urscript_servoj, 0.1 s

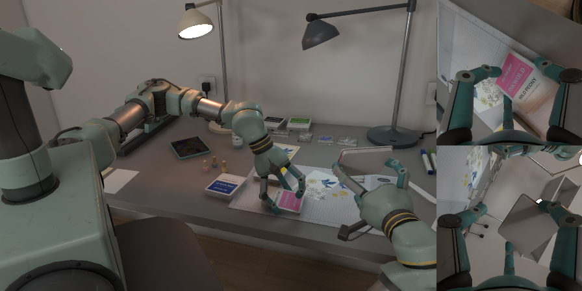R joints 41 -7 4 91 -140 95 104, 613 33 909, 34 94 -1, 2 1 100, 100, tips 0 -51 147, 54 31 146, -53 31 146. L joints 98 53 -104 107 -107 62 -132, 549 207 781, 31 -36 -88, -94 -23 -24, 74, tips 0 55 146, 20 -12 142, -48 -32 146. Torso joints 184. Camera 128 -442 1309, 30 85 -43, 92 -37 -8
servoj([0.7144, -0.1256, 0.0721, 1.5857, -2.4390, 1.6648, 1.8192]) # right
rq_move(75) # right
set_thumb([0.000, -0.051, 0.147]) # right
set_index([0.054, 0.031, 0.146]) # right
set_middle([-0.053, 0.031, 0.146]) # right
servoj([1.7019, 0.9268, -1.8152, 1.8657, -1.8751, 1.0765, -2.2959]) # left
rq_move(121) # left
set_thumb([0.000, 0.055, 0.146]) # left
set_index([0.020, -0.012, 0.142]) # left
set_middle([-0.048, -0.032, 0.146]) # left
set_torso([0.184])

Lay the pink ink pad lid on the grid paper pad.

rq_move(103) # right
set_index([0.000, 0.022, 0.134]) # right
set_middle([0.002, 0.025, 0.133]) # right
servoj([1.7015, 0.9258, -1.8164, 1.8668, -1.8791, 1.0764, -2.2921]) # left
rq_move(148) # left
set_thumb([0.000, 0.042, 0.145]) # left
set_middle([-0.031, -0.015, 0.144]) # left
